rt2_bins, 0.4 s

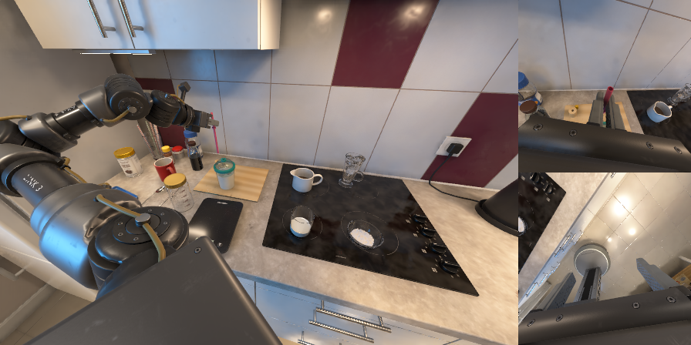R 408 -287 350, 0 0 -100, 0 -100 0, 110. L 387 666 289, 84 29 -46, 33 -94 0, 7. Base. Head 50 36. Camera 106 67 520, 52 62 -59, 77 -64 0

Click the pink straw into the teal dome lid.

0 128 128 128 128 128 128 0 130 106 122 127 129 119 246 128 128 128 128 128
